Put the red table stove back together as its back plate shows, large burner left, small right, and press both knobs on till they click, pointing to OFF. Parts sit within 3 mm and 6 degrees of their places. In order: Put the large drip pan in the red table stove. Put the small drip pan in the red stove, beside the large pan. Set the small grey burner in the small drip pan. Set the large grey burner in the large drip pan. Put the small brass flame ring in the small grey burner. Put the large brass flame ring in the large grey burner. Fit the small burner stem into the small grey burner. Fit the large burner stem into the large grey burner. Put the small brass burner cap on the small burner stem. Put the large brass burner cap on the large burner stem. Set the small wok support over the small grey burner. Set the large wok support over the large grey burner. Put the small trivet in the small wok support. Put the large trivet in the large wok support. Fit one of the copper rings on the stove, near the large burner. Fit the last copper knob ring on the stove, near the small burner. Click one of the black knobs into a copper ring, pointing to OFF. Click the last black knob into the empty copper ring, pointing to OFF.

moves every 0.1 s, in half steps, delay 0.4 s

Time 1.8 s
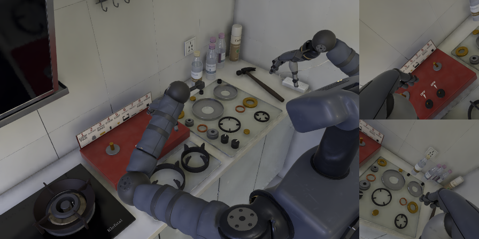C543 R599678502500600500441500581096t515488623i521606624m504606625r487607622l472604602e677673459 L485695463500600500559500419096t515512623i521394624m504394625r487393622l472396602e466680377

hold
R500496500 L500496500
R500484500e500484500 L500484500e500484500
R500468500e501466498 L500466500e500466500
R500454497e500456500 L501452498e500454500
R500444497e494456505 L501446498e500452503
R500446500e494458505 L500448500e500454503
R499456502e499460502 L500456500e500458500
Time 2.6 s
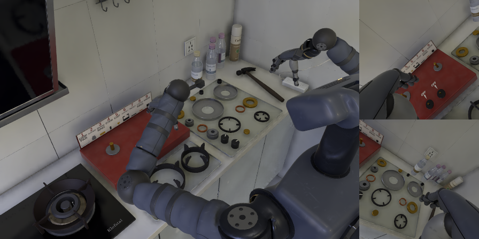C543 R599676503500600500441500581096t515488623i521606624m504606625r487607622l472604602e677672459 L484692463500600500559500419096t515512623i521394624m504394625r487393622l472396602e466679377

R500460500e500458500 L500460500e500458500
R500460500e500460500 L500460500e500460500
R501460498e501460498 L498460499e500460500
R500460500e501458498 L500460500e500460500
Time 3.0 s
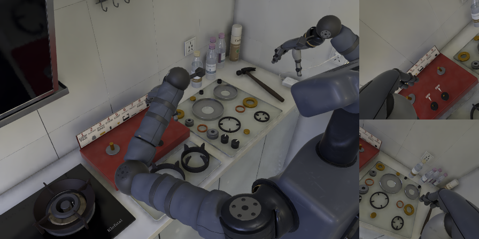C543 R599665502500600500441500581096t515488623i521606624m504606625r487607622l472604602e676662459 L485681463500600500559500419096t515512623i521394624m504394625r487393622l472396602e466669377

R500466500e505456496 L500466500e500462497
R500478500e508464493 L500480500e500472497
hold
hold
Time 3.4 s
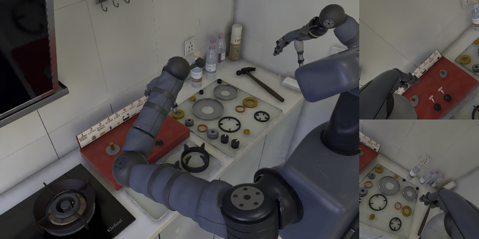C543 R599656502500600500441500581096t515488623i521606624m504606625r487607622l472604602e676654460 L484673463500600500559500419096t515512623i521394624m504394625r487393622l472396602e466660377

hold
hold
hold
B500500498
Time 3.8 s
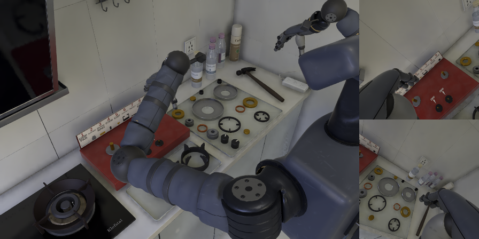C543 R599653502500600500441500581096t515488623i521606624m504606625r487607622l472604602e677646458 L485669463500600500559500419096t515512623i521394624m504394625r487393622l472396602e466654377

B500500492
B500500482
B500500471
R504500501 L504498501 B500500460
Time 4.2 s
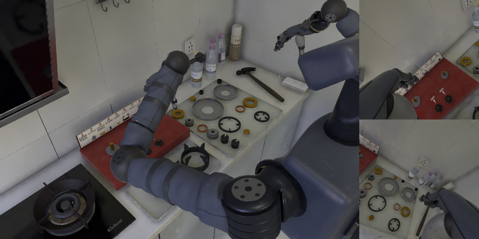C543 R599653503500600500441500581096t515488623i521606624m504606625r487607622l472604602e677647459 L484669463500600500559500419096t515512623i521394624m504394625r487393622l472396602e466654377

R506500499 B500500452
L504498501 B500500444
B500500437
B500500431
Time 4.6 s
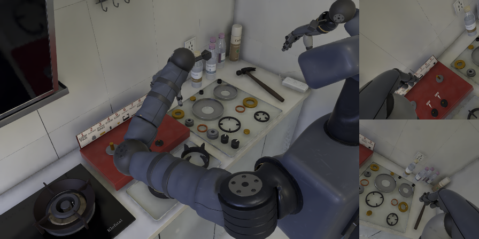C543 R608652501500600500447500585096t515488623i521606624m504606625r487607622l472604602e682647454 L491669469500600500553500416096t515512623i521394624m504394625r487393622l472396602e467654383

R501500498 B500500426
L503500500 B500500422
B500500420
B500500419
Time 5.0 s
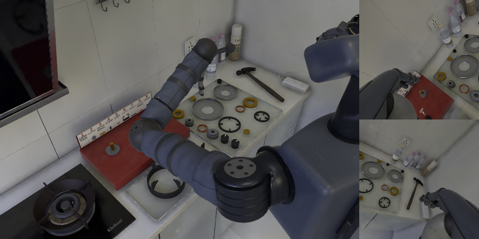C543 R635652495500600500462500593096t515488623i521606624m504606625r487607622l472604602e698646437 L514669484500600500538500407096t515512623i521394624m504394625r487393622l472396602e474654402

R501498498 B500500419
B500500420
B500500423
R498500499 B500500428
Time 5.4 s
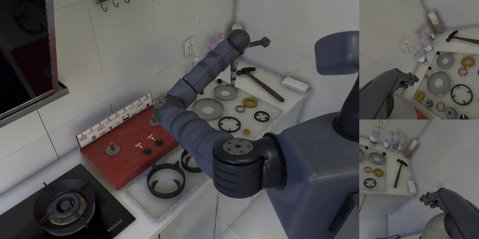C543 R667653481500600500484500599096t515488623i521606624m504606625r487607622l472604602e715646409 L547669498500600500516500401096t515512623i521394624m504394625r487393622l472396602e489654427

B500500433
B500500440
L497498500 B500500447
B500500456
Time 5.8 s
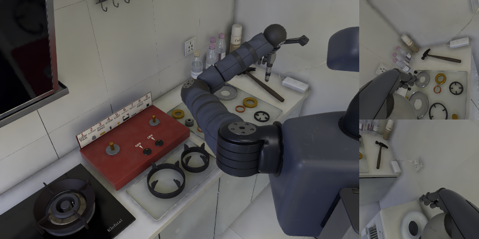C543 R696652458500600500508500600096t515488623i521606624m504606625r487607622l472604602e726646377 L583669503500600500492500400096t515512623i521394624m504394625r487393622l472396602e510654448

R496500502 B500500465
L497500500 B500500476
L496500502 B500500486
R498498503 L493500502 B502500495
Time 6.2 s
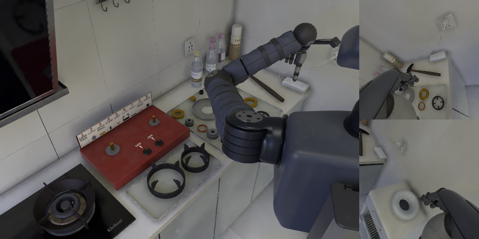C543 R713653438500600500525500597096t515488623i521606624m504606625r487607622l472604602e728646351 L610669501500600500475500403096t515512623i521394624m504394625r487393622l472396602e529654460

B510500499
L499502502 B524500501
B538500501
B549500501
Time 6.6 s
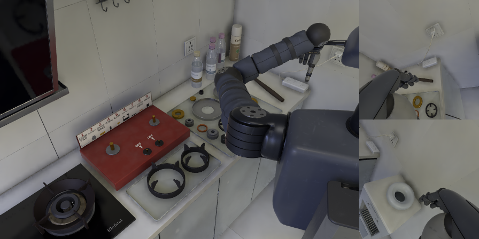C543 R718653430500600500531500595096t515488623i521606624m504606625r487607622l472604602e728646341 L619669500500600500469500405096t515512623i521394624m504394625r487393622l472396602e538654465

B557500500
B560500500
B559500500
B553500500
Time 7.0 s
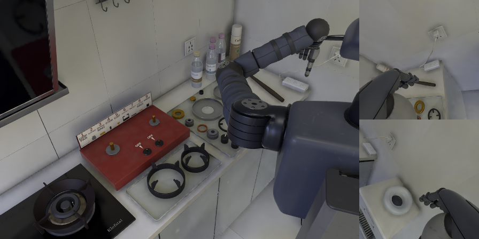C543 R721652440500600501531499595096t515488623i521606624m504606625r487607622l472604602e731647350 L622668510500600501469501405096t515512623i521394624m504394625r487393622l472396602e541654473

B543500500
B531500500
B516500500
B504500502
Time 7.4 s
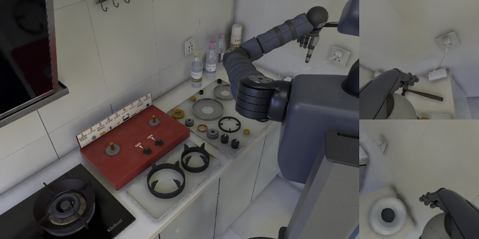C543 R730653466500600500531500595096t515488623i521606624m504606625r487607622l472604602e739647374 L630669535500600500469500405096t515512623i521394624m504394625r487393622l472396602e549654497

B499500507
B499500514
B500500522
R500504510 L498504509 B500500530
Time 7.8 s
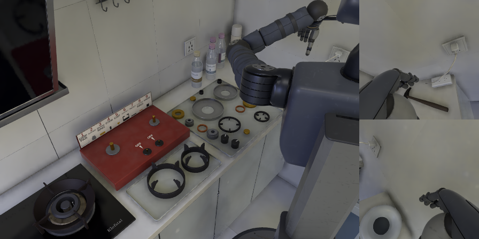C543 R733653477500600499531501595096t515488623i521606624m504606625r487607622l472604602e743647387 L634670547500600499469499405096t515512623i521394624m504394625r487393622l472396602e553654511

B501500537
B500500542
R495496496 B500500548
L495498496 B500500554
